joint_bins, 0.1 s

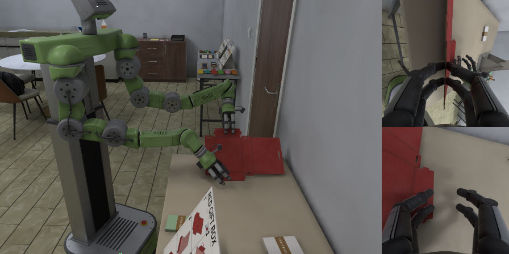R joints -27 -8 74 25 -4 -56 114, 656 30 36, 70 9 -71, 34 -91 22, 44, tips 18 -30 147, 18 30 147, -18 30 147, -18 -32 147. L joints 26 17 50 45 98 -138 155, 608 263 149, 26 -63 -74, 28 -68 68, 0, tips 18 6 145, 18 -6 145, -18 -6 145, -18 6 146. Torso joints 626. Base. Camera 892 -1009 773, -33 85 -42, 93 37 1

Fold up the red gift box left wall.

128 127 133 129 131 122 128 91 128 128 128 128 128 128 128 128 128 128 128 128 133 130 119 125 128 133 113 0 128 128 128 128 128 128 128 128 128 128 128 128 128 128 128 128
